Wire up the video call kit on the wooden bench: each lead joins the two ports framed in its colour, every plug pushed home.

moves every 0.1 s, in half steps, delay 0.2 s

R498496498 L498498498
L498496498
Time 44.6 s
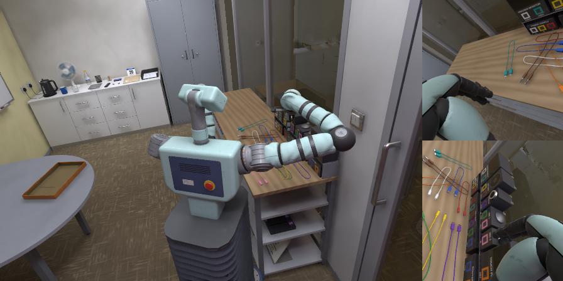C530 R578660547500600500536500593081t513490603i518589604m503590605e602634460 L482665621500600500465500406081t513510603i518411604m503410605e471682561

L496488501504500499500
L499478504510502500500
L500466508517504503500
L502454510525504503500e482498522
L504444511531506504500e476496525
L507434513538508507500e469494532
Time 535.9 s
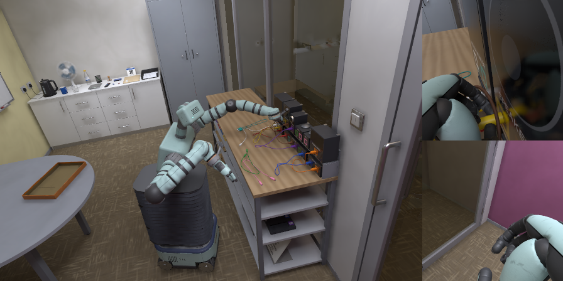C530 R502693494549585519536500407013t514521590i514557591m505537562e414687474 L599720673560579514523499403000t508469588i515452592m506462552e511676670

L494498501t506510502i499491499
L482494499t505510502i499491500m500500506
L467492498t503510502i499492501
L459484498t502507501i499495500m500500505
L456478494t501505501i500497500m500500503
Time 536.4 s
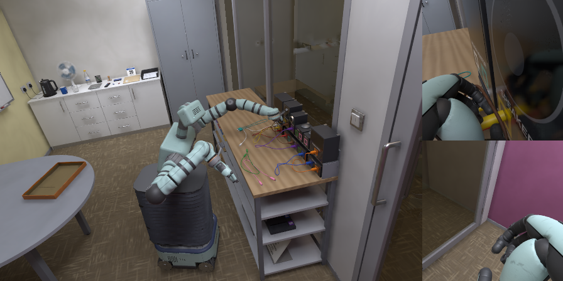C530 R503694493549585519536500407013t514521590i514557591m505537562e414687474 L598720672560579513522500402009t514475590i515445591m506463559e509673673

L454474494t499500500i500500501
L452468495t499497500i500502500
L450460493
L448454492
L435456490i500501500
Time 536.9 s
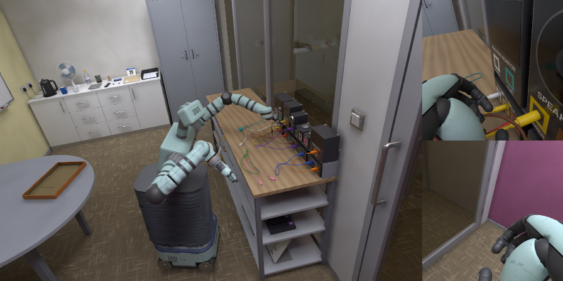C530 R503693494549585519536500407013t514521590i514557591m505537562e413687474 L586715671560579513521500402016t515481591i514441592m506463563e503664679

L420464489
L408478487e466476535
L401492484498504502500e467486543
L410502485496522501500e466500559
L429506489494538499500e464516576
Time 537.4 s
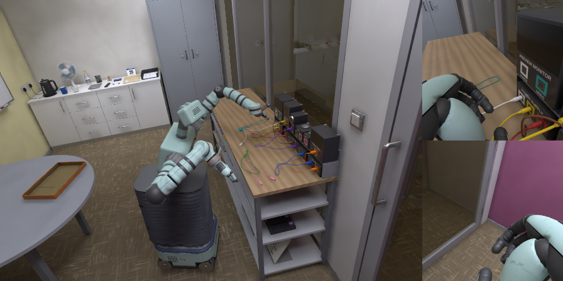C530 R503693494549585519536500407013t514521590i514557591m505537562e414687474 L567705667561578513521500402013t515479591i514443591m506463563e493653687

L456506494490548500500
L479506496488556502500
L489508496488558502500
L491510496487558498500e464562578
L489510496484556493500
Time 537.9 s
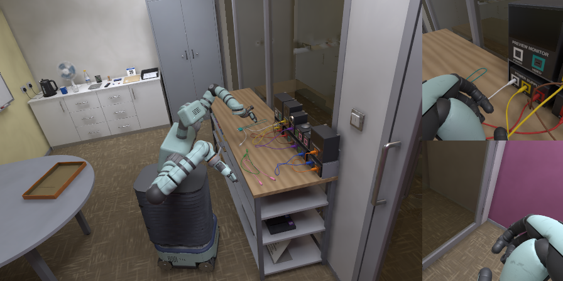C530 R503693494549585519536500407013t514521590i514557591m505537562e414687474 L551707663561578489490494401013t515479591i514443591m506463563e482658707

L487510498482552489500
L487510496477550488500
L486512492477550486500
L486516490476548482500
L482518489478546480500
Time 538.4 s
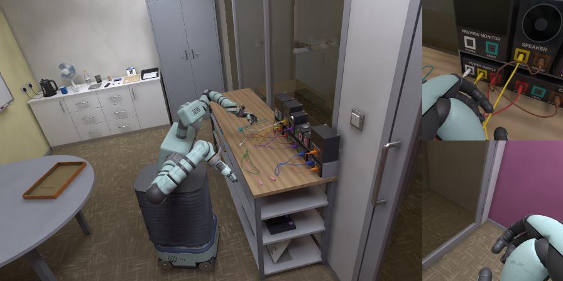C530 R503693494549585519536500407013t514521590i514557591m505537562e414687474 L548710660549571449441484421013t515479591i514443591m506463563e468674726

L479522488481546475500
L479522486485544472500
L482520489488536478500
L486514492493526485500
L491506496497514493500
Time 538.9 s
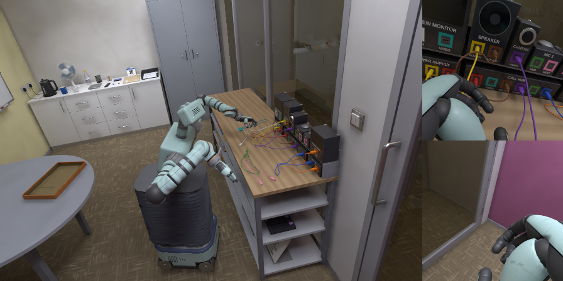C530 R503693494549585519536500407013t514521590i514557591m505537562e414687474 L543715656531550419410488458013t515479591i514443591m506463563e455684734

hold
hold
hold
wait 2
L500496500
hold
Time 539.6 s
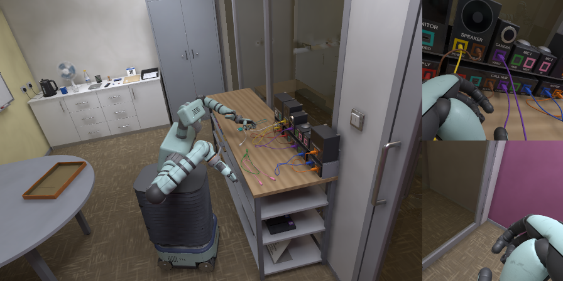C530 R503693494549585519536500407013t514521590i514557591m505537562e414687474 L541718654522544413404495474013t515479591i514443591m506463563e454684734

hold
hold
B501498503
L498496500 B505493512
B510487525
B516480539
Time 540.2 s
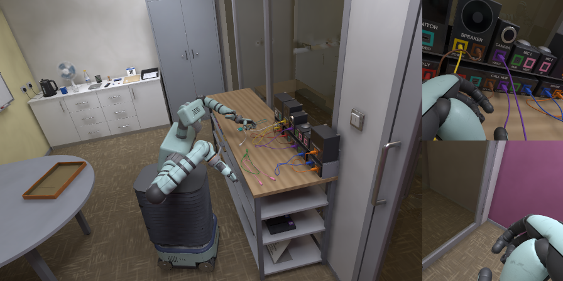C530 R503693494549585519536500407013t514521590i514557591m505537562e414687474 L541718654522544413404495473013t515479591i514443591m506463563e454684734

B521474550
B525470559
B528467566
B530464571
B531463573
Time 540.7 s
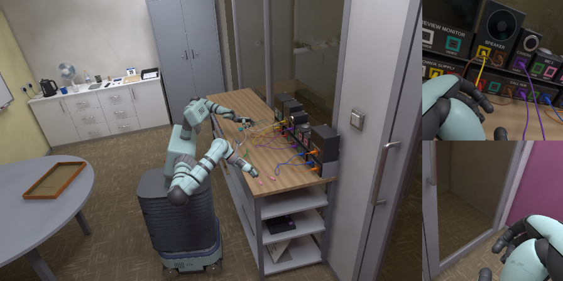C530 R529693499545585526550500414013t514521590i514557591m505537562e444687465 L540718664536544418409495458013t515479591i514443591m506463563e442684728

B531463573
B530465570
B528468564
B524471556
B519476547
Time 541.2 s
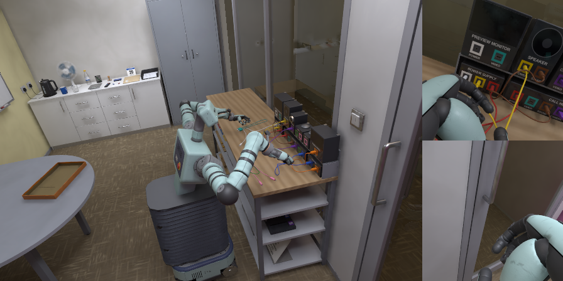C530 R566693516537585537570500429013t514521590i514557591m505537562e497687462 L536717678555544429423495437013t515479591i514443591m506463563e423684715

B514482535
B509489522
hold
hold
hold
